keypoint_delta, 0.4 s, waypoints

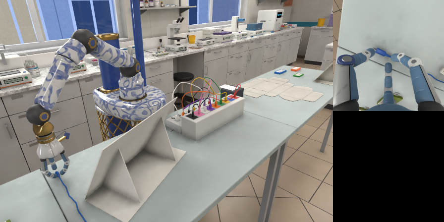R -455 560 668, 1 100 -1, 66 -1 -75, 34, tips 0 -43 147, 13 8 146, -14 8 146. Base. Camera 593, -2 42 91, 100 4 0

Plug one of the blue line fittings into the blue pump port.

R500513501503500497497500503t500500500i500500500m501500500
